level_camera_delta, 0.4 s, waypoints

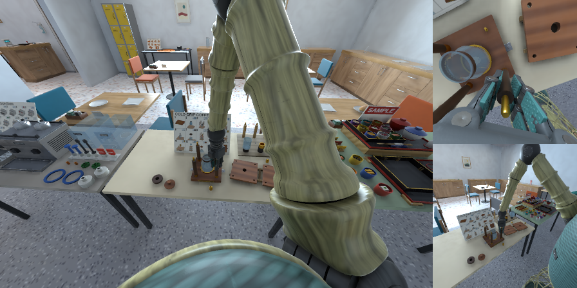R 2 636 551, 1 100 0, 73 -1 -68, 20. Base. Head -27 41. Camera 772, 0 65 76, 100 0 0

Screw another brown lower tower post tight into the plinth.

R503498503502569499513
